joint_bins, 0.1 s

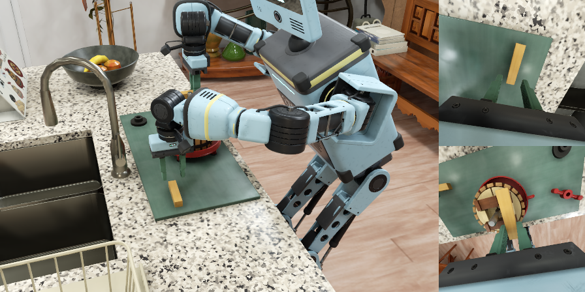R joints 146 17 -89 92 -64 98 -103, 452 -30 203, 0 0 -100, 0 -100 0, 21. L joints 133 33 -101 81 -77 90 -46, 586 207 73, 0 0 -100, 100 -4 0, 40. Torso joints 389. Base. Camera 801 1272 814, -27 -81 -52, -95 31 0

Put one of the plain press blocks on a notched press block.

128 128 128 128 128 127 128 28 128 128 128 128 128 128 128 93 128 128 128 128
